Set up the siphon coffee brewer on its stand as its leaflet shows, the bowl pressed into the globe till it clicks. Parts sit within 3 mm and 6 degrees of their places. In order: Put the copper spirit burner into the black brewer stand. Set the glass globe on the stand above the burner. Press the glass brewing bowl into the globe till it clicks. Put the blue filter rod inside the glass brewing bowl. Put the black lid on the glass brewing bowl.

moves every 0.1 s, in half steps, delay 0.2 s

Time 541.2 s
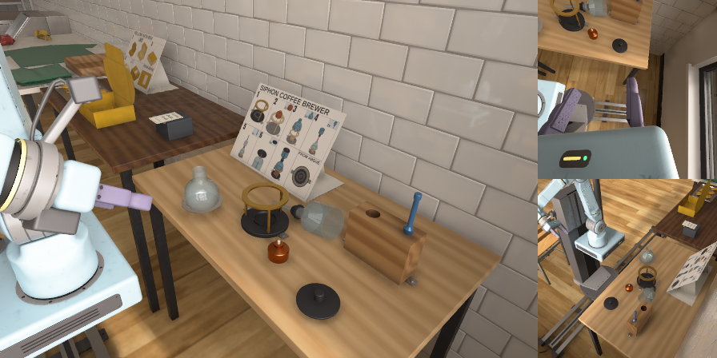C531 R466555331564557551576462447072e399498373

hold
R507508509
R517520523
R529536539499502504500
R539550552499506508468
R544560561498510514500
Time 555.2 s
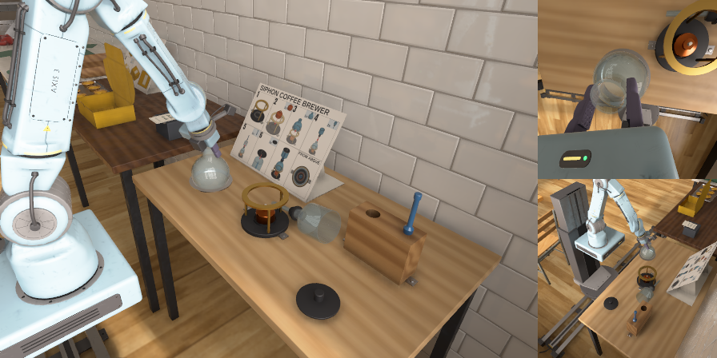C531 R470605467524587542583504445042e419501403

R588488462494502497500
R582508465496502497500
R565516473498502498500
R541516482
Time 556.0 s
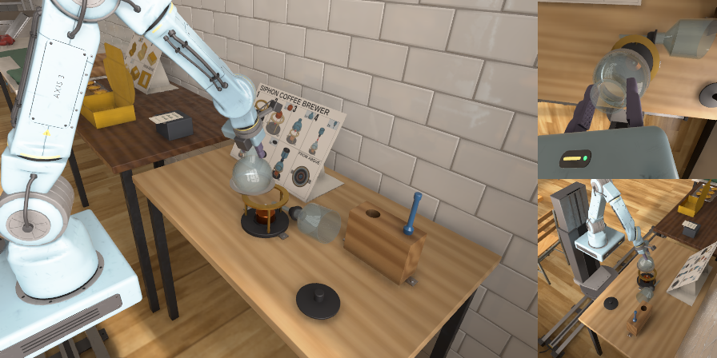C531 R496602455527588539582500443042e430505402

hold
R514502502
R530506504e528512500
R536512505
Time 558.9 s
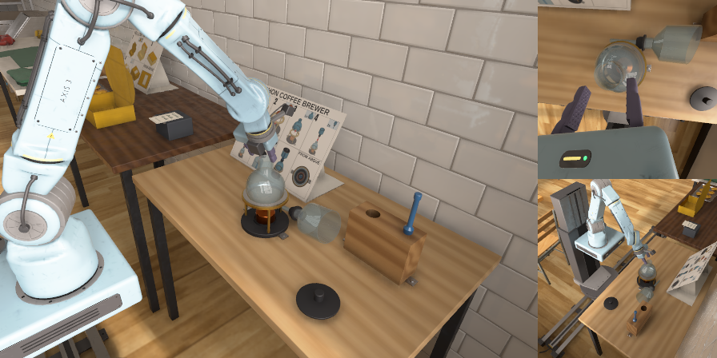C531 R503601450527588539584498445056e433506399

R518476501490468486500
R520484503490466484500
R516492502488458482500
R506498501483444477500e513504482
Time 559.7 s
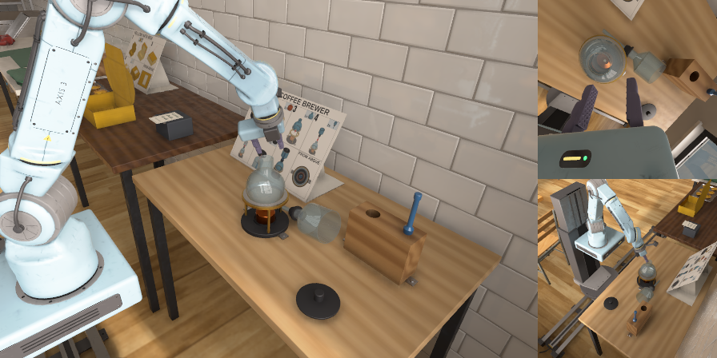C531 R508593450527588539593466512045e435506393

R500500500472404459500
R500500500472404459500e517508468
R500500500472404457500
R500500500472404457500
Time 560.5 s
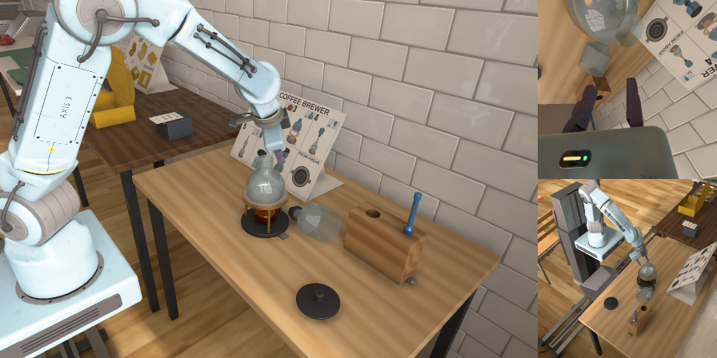C531 R508594450527588539468470590045e442510381

R498500500472402457500
R500500498472404457500
R498500502474410460500
R500500502475416464500
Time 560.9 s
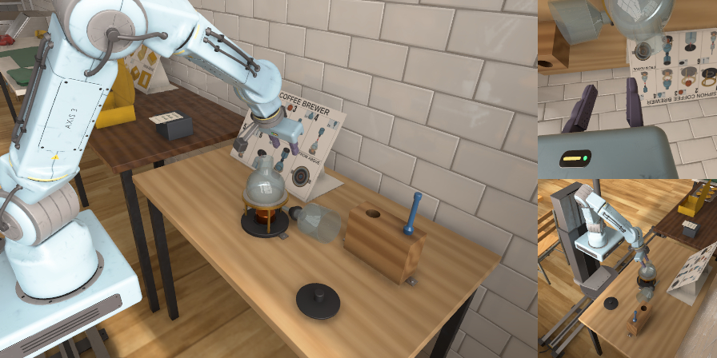C531 R508593450527588539411507546045e446513375

R508504503477436480500e535528483
R519510509477462503500
R534520515475478517500
R544528520473484520500
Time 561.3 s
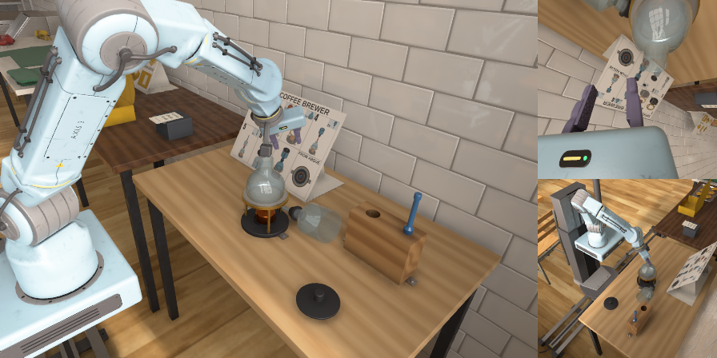C531 R509594451524590536405529490045e454519372

R545536523473484520500
R545544521475482521500
R540552520475482521500
R534558517473484520500
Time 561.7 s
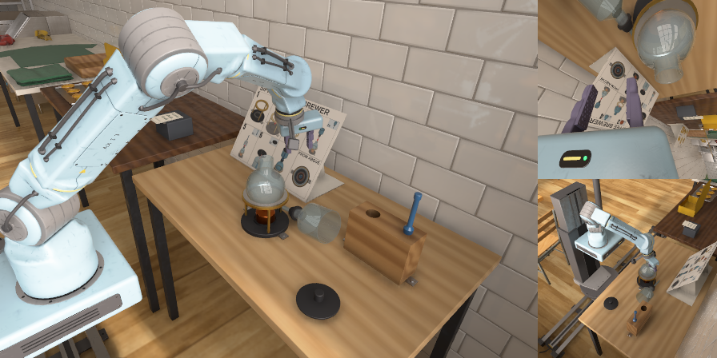C531 R518600455506598520404511473045e468532385

R524562514473484520500
R519564511473482520500
R515566506473482520500
R511564506473482520500
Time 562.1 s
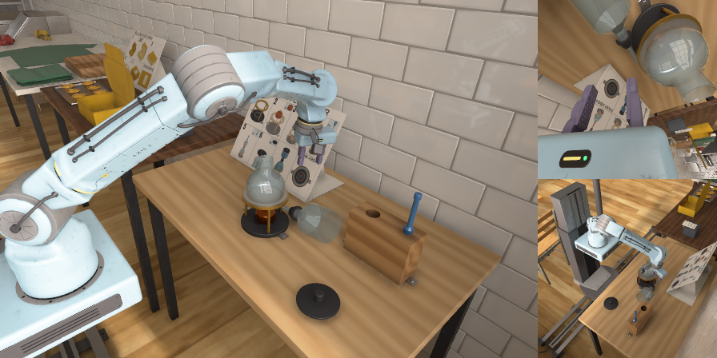C531 R525613458488599499409489461045e478547403

R508560501475484521500
R504554501477486519500
R500544498482488514500
R496534497486490510500
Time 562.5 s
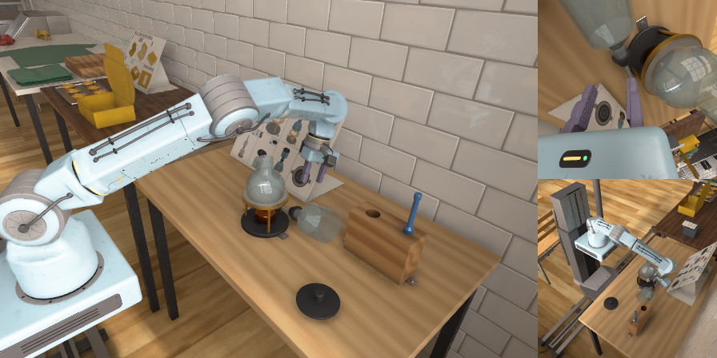C531 R527627459474594478418467454045e481563419

R496520497491494505500
hold
R500502500
hold
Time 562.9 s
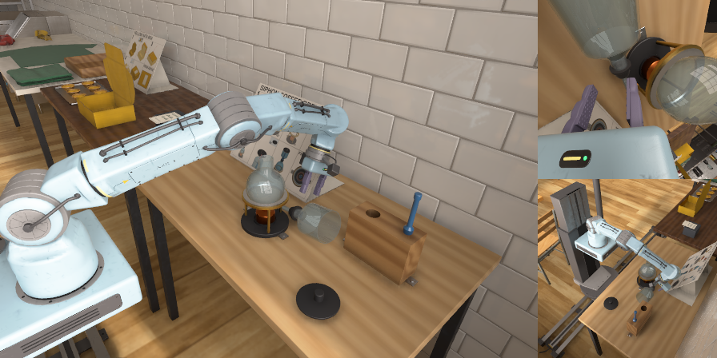C531 R526633459470590468423458453045e481568424

hold
hold
R493516491
R486536482502502502500e513502468
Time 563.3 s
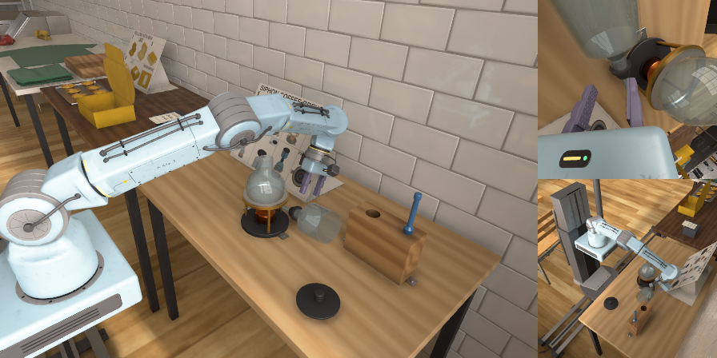C531 R527633459470590468423458453045e481568424

R483550477e516508462
R481558477
R482554483
R488542488
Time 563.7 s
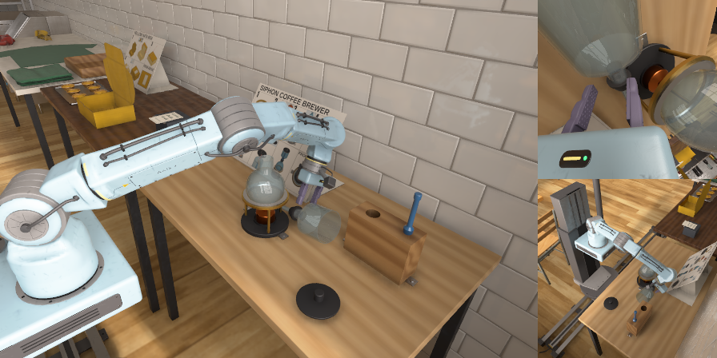C531 R523644454469590469423457453045e484569417

R493524493
R498508498
hold
hold
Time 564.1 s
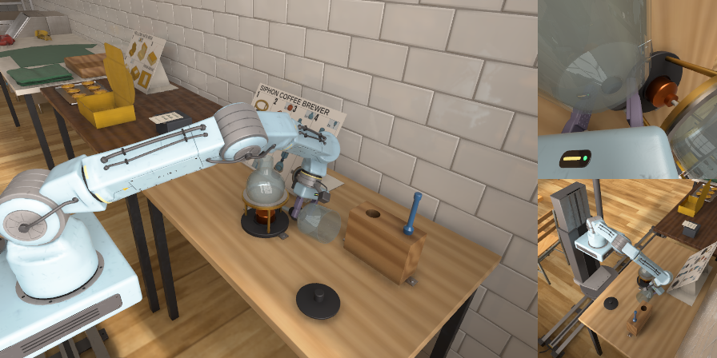C531 R521650453469590469423457453045e485571415

R500498500500500498460
R500498500500500498460
R500500500500500500460
R500500500500500500463
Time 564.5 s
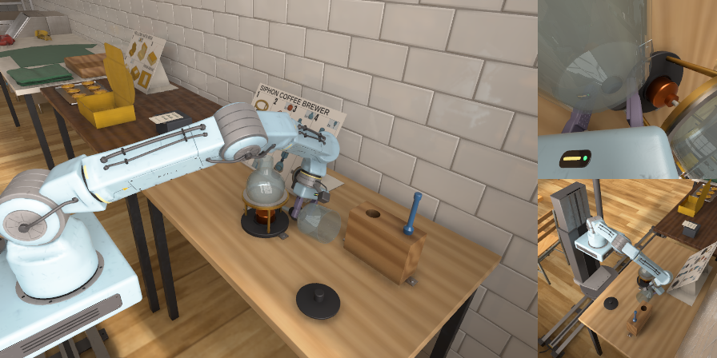C531 R521649453470590469422458453037e485570415

hold
hold
hold
hold
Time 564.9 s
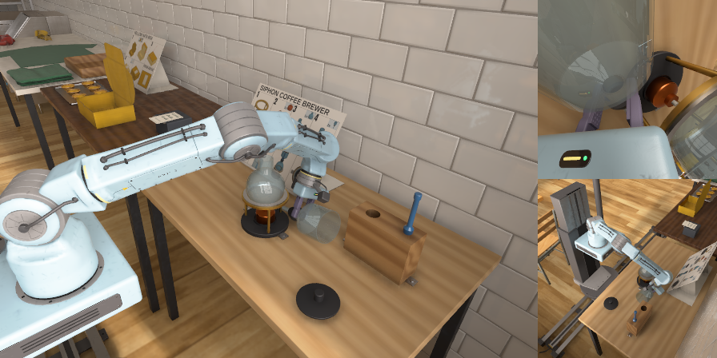C531 R521649453470590469422458453031e485570415

R506494503
R509490505502498498500
R509490505505496497500
R509492505503496494500
R510490512501498494500
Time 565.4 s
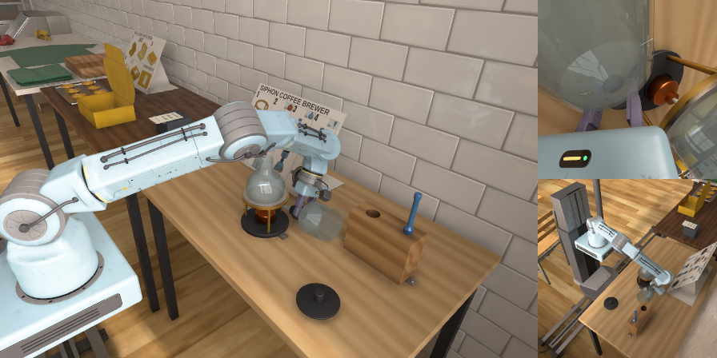C531 R523648453471591470422460451031e485570415

R512484518499496492500
R512470526496492487500
R513456534491488480500
R512444540487484476500
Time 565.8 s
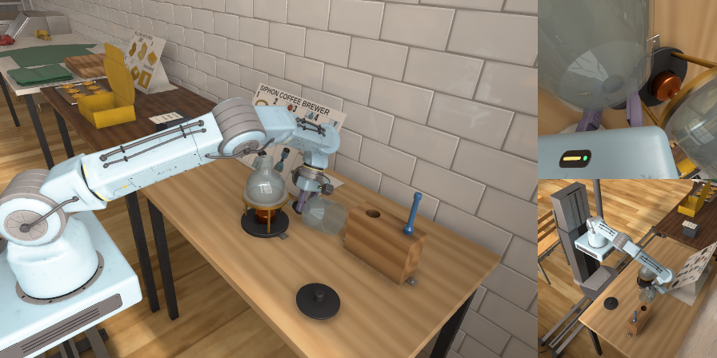C531 R525644457478592469422464449031e483568419

R511438538488480472500
R505436533488480470500e469454530
R502436531486480470500
R496436528486480470500
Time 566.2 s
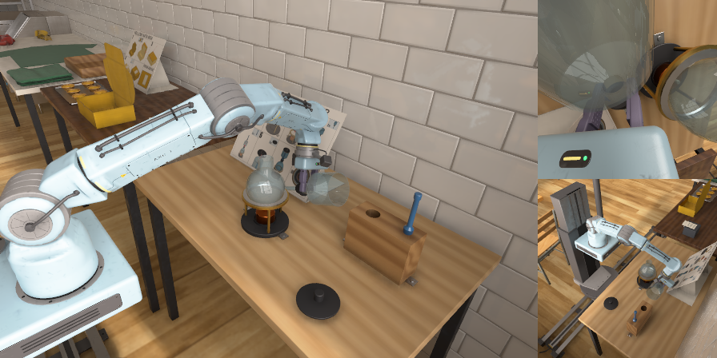C531 R527631465502591459423475441031e476559427

R491434523486478470500
R486432516486478470500
R480432513486480470500
R475434508486480470500e456440500
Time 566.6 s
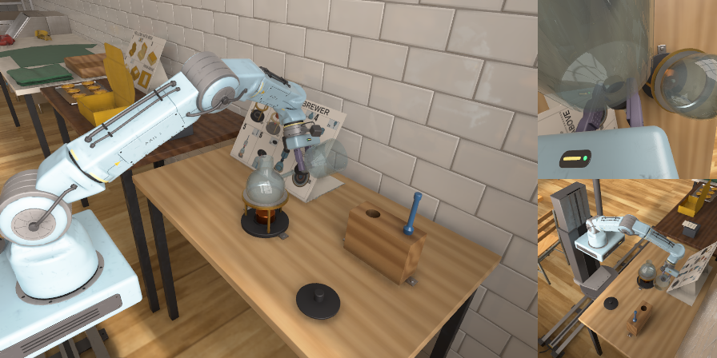C531 R526617470530583452429486431031e467547432

R471436502488480470500
R468436497488480470500
R462434496486480470500
R461438492486480470500
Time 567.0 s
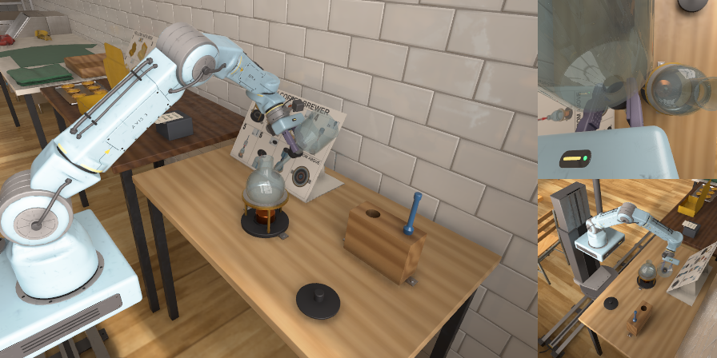C531 R519603471555568452438495422031e457533431

R459440490486480470500
R457438490488480470500
R457440490488480470500e446456484
R459442488486480472500e450462485
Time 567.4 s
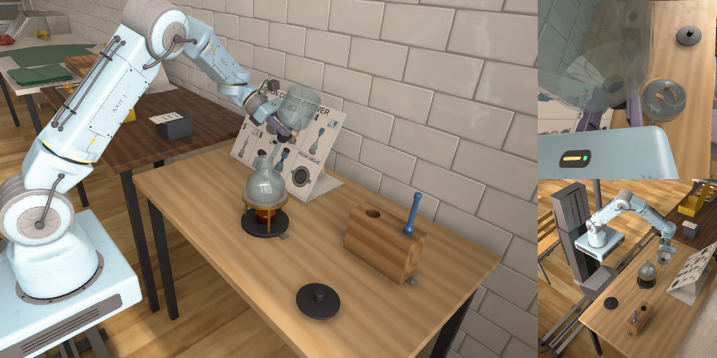C531 R510589469576548456450500414031e443521429

R461444490486480472500
R461444492488482472500
R463446493490484474500
R466450495491486478500
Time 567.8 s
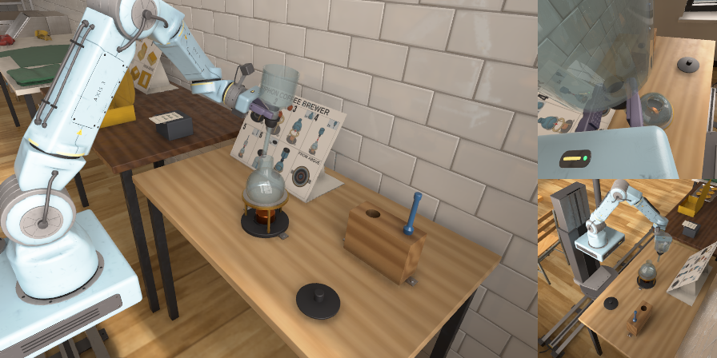C531 R501577467590526465463501407031e432513426

R472460498494492487500
R486480498
R498494500500500498500
hold
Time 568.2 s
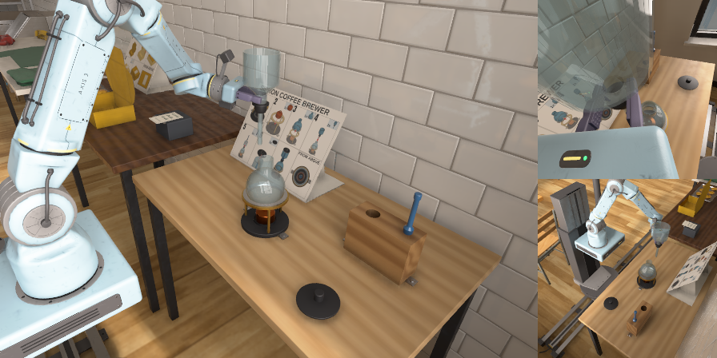C531 R496568466594515470470500405031e425509423

R500500500
R501500496
R507500483
R513500466
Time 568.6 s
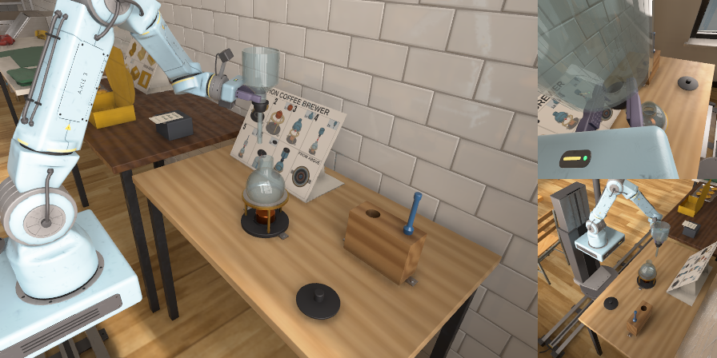C531 R496568466594514470470500405031e425509423

R517504454
R517510452
R514522462
R510534473e521508497
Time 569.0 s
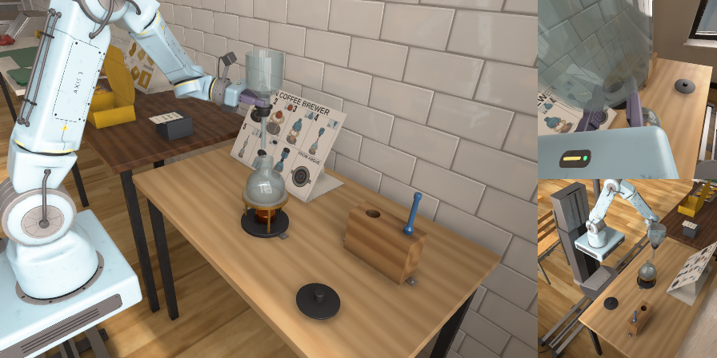C531 R499570458594514470470500405031e425507419

R506550487e531516511
R503562494e537524526
R498568500
R498570500
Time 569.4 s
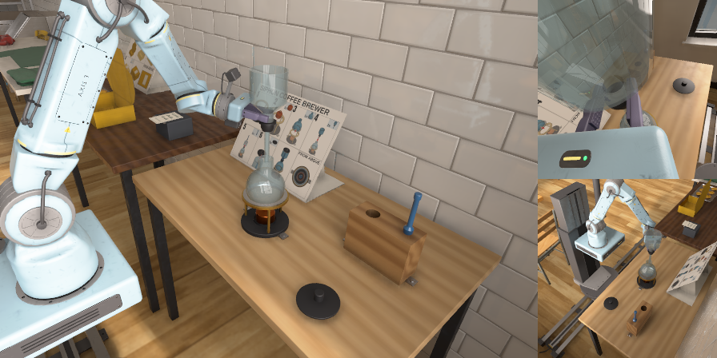C531 R501580454594514470470500405031e431511421

R500560500
R500542500
R498522500
hold
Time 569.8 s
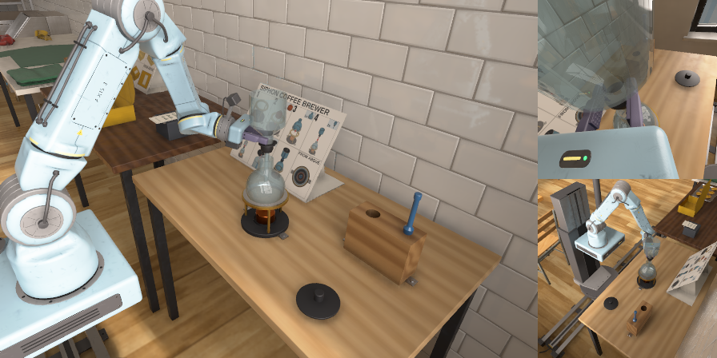C531 R501593454594514470470500405031e437517428

hold
hold
hold
R500510500
R500520500
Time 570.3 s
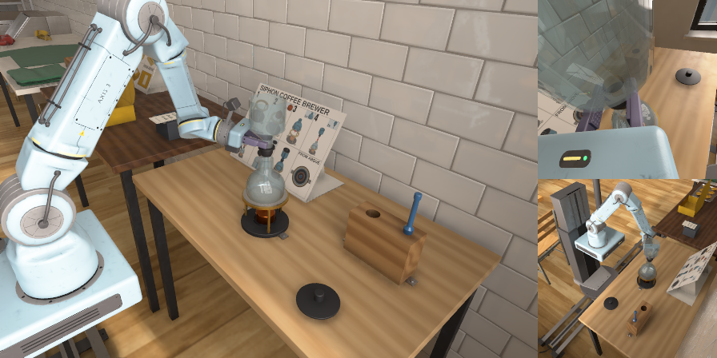C531 R501594454594514470470500405031e438517428

R500526500
R498524500
R500520500
R500518500
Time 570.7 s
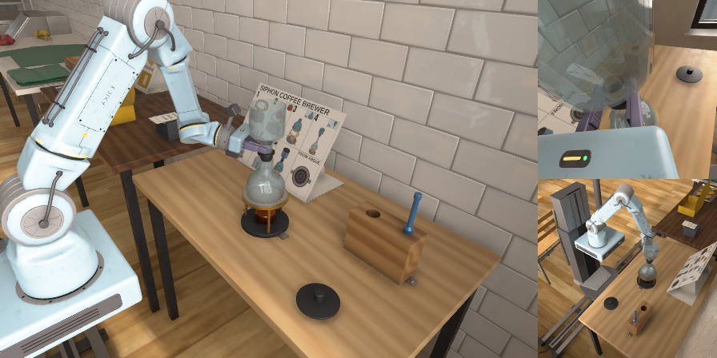C531 R500599454594514470470500405031e440520431

R500516500
R500512500e512510502
R500516500
R500522500
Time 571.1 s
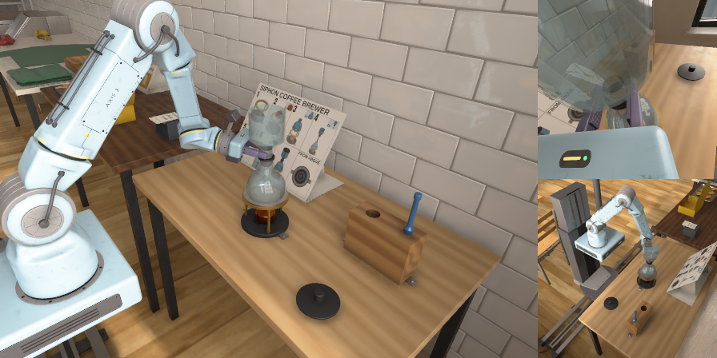C531 R501601454595514470470502405031e442522433

hold
hold
R500512502
R500504502
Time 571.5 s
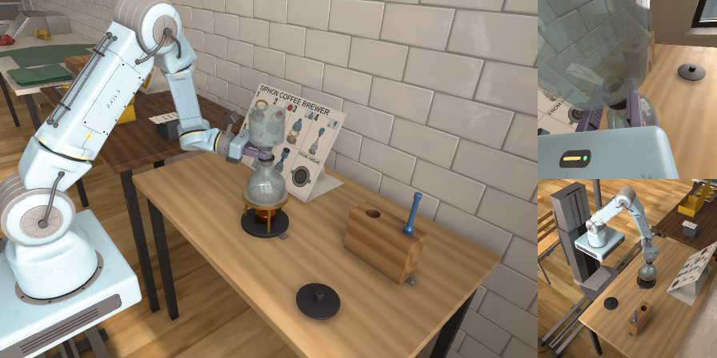C531 R500601453595512470469503405031e443523433

R500496502
R500490502
R500490500
hold
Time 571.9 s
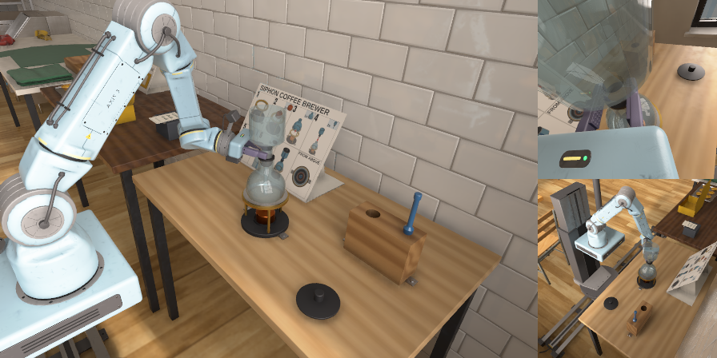C531 R500601454594514470470500405031e441522432

hold
hold
R502500498
R504504499
R502506498
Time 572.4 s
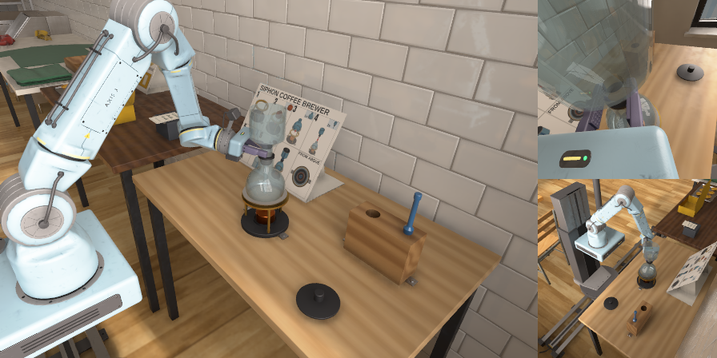C531 R501600454594515470470500405031e441521432

R500506500
hold
R500502500500500502515
hold
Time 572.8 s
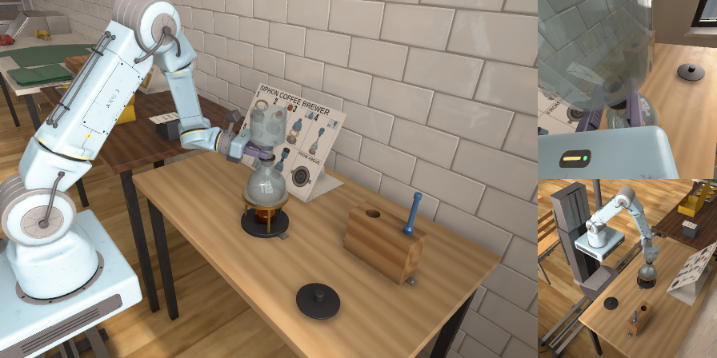C531 R501601453594514470470501405031e442522432

hold
hold
hold
R499502496
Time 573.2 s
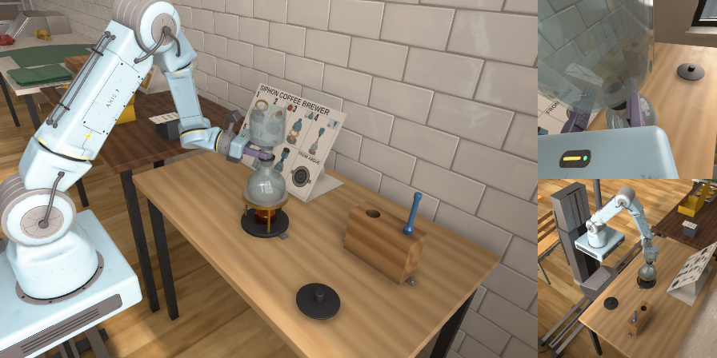C531 R501601453594515470470500405046e442522432

R495500493
R480496499
R460494508
R445492514
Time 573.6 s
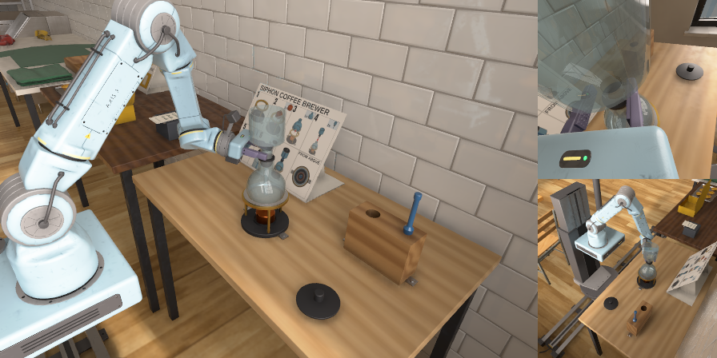C531 R499601453594515470470500405046e441521432

R440492511
R440496493501500504500e479484495
R448502468500502512488e486478474
R463506432503502523500e490466444
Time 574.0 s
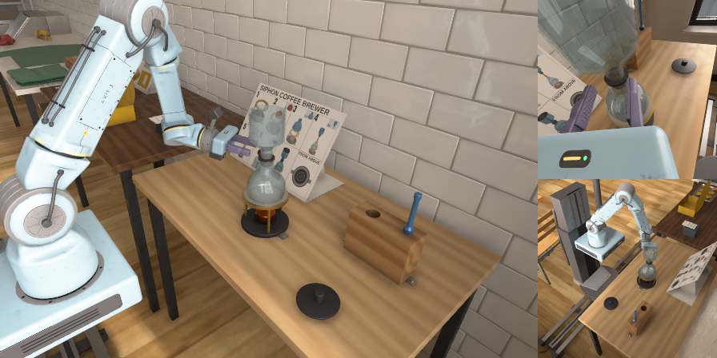C531 R486600454594516471470500405046e435519433

R481510408504502529500e490456418
R505510396505504533500e488454399
R529508397507504535500
R552504407507502533500
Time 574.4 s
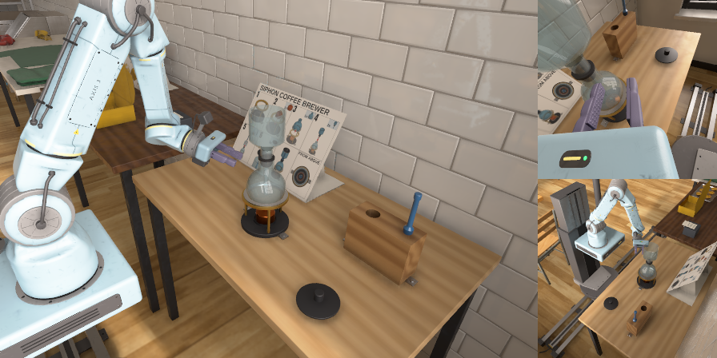C531 R482602436589535470469496405034e433510417

R566500419508500531500
R582494435508500529500
R593490447508500525500
R599490462509500524500
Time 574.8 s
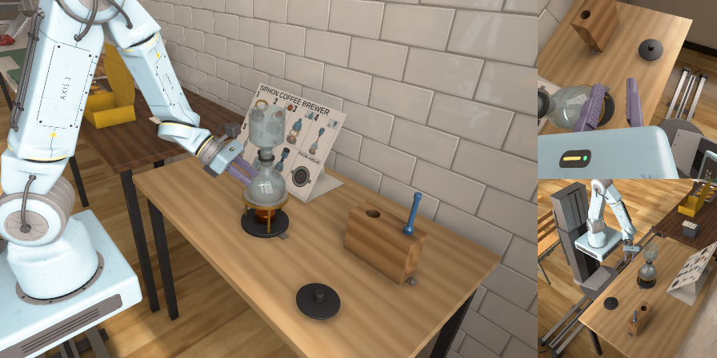C531 R497602418577556471469494405034e429504399

R602490468509500522500
R606488477509498520500
R608488483507498519500e557526470
R607486489508498517500
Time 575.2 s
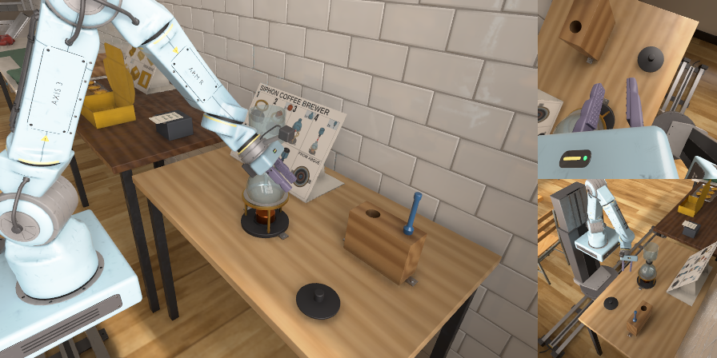C531 R519599410567570475470494405034e435507392

R608488494508498517500
R609488498508498517500
R609490500508498517500
R603490501508498515500
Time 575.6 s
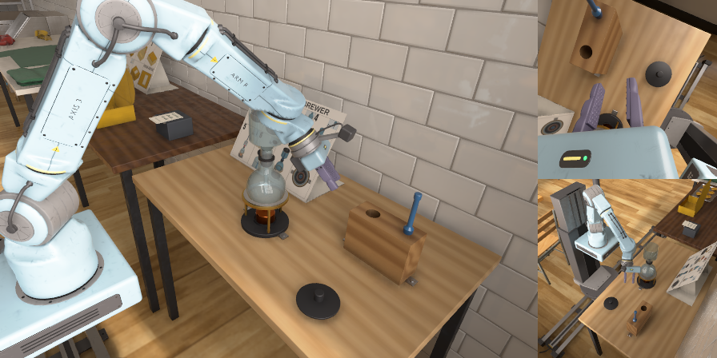C531 R543596409557580480472496404034e451516386

R599492502508498515500
R591492503506498513500
R580494506507498509500
R572494504505498507500
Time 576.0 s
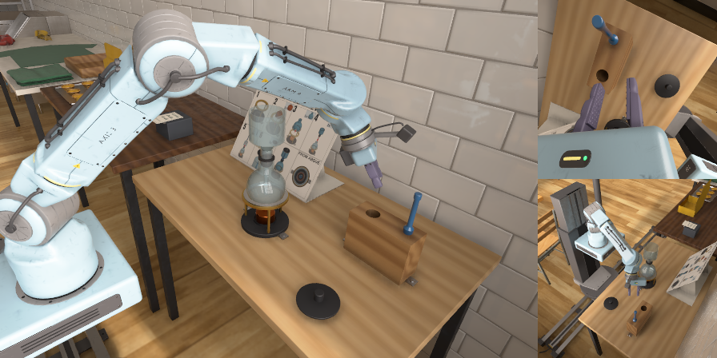C531 R564595409547587485473498404034e467531385

R562498503503498505500
R546500503501498504500
R524500501
hold
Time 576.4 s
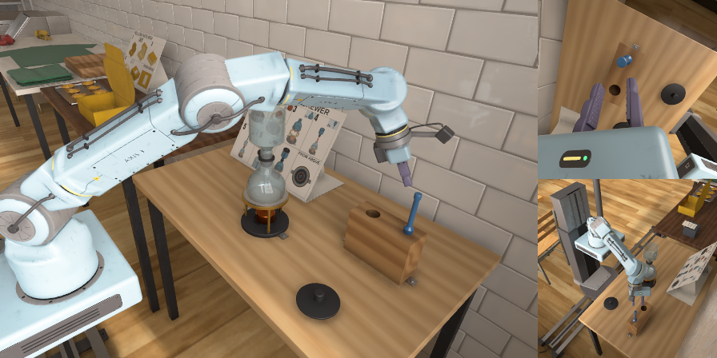C531 R577594409542590489474500403034e478545389

hold
hold
R503510494
R506520489
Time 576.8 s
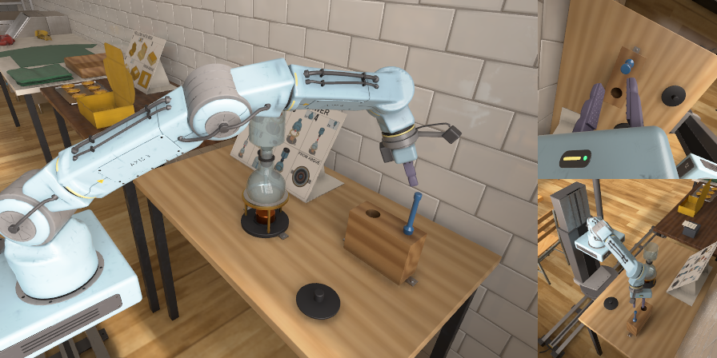C531 R578594409542590488474500403034e479547390

R512532488
R516536490
R515532494
R512524498
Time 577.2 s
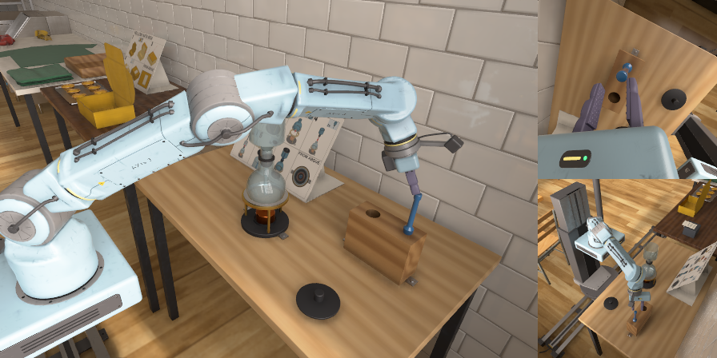C531 R580600407542590488474500403034e481550389

R506512501
hold
R500500500
R500500500500500500466
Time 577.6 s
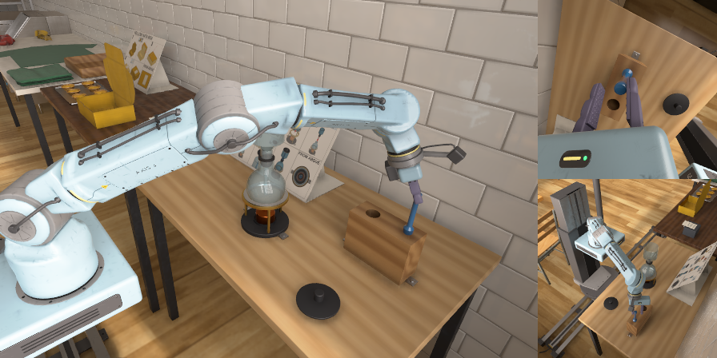C531 R582603407542590488474500403034e482553389

R500500500
hold
hold
hold
hold
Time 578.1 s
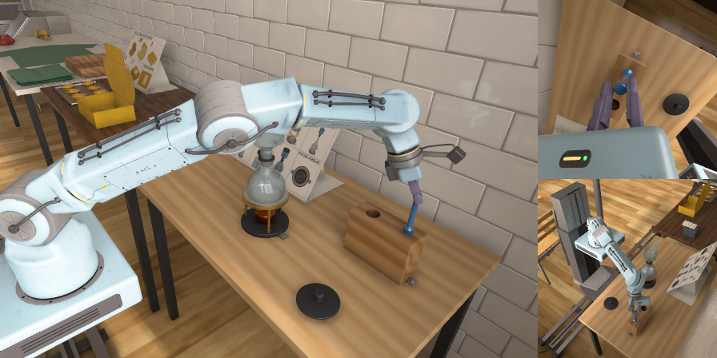C531 R582603407542590488474500403015e482553389

hold
hold
R500480500
R500458500
